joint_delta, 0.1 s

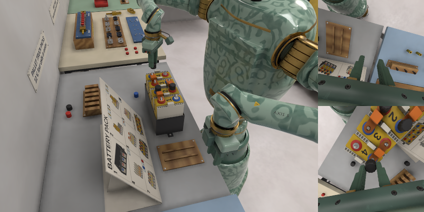R joints 98 57 -90 135 -124 111 -91, 345 -214 236, 1 0 -100, 74 67 0, 26. L joints 119 70 -118 129 121 -96 77, 364 301 216, 0 0 -100, 17 99 0, 32. Torso joints 354. Base. Camera 675 588 772, -30 -67 -68, -91 40 1

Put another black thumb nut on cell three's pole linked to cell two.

R522458474509518474298475 L500500500500500500500500 B500500500
